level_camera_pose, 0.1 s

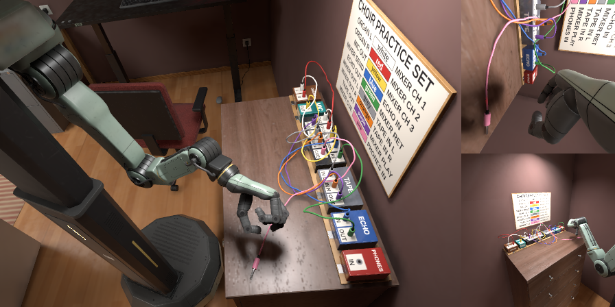R 8 673 296, 9 53 -84, 100 -5 8, 10, tips 22 36 129, 24 77 130, 8 52 89, -13 48 80. Base. Camera 797, -9 76 65, 99 12 0
R502668324509553416600495508010t500500500i500500500m500500500r500500500 B500500500

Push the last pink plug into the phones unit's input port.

R498674320495555417600497492010t500499499
